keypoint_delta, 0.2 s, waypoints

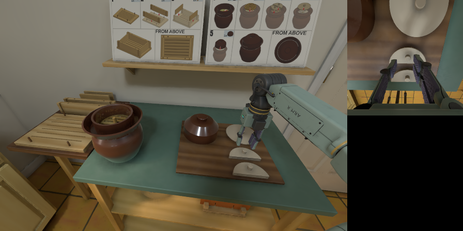R 292 424 425, -1 100 0, 99 1 -12, 40. Base. Camera 516, 0 57 82, 100 0 0

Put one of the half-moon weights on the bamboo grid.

R505514500502500500502500500 B500500500
